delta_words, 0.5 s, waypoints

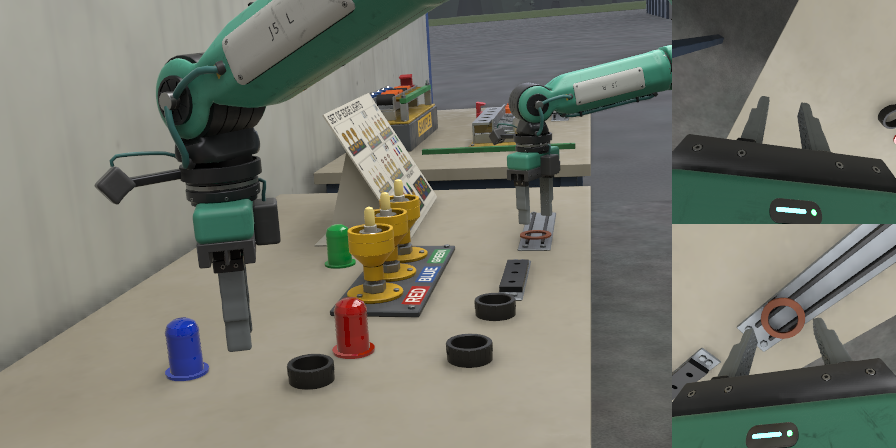R 345 387 1589, 0 100 -1, 70 0 71, 66. L -109 261 730, 0 100 -1, -9 1 100, 34. Base. Camera 442, -2 23 97, 100 8 0

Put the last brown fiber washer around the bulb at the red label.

R left 1 down 30 tipaway 0 L right 0
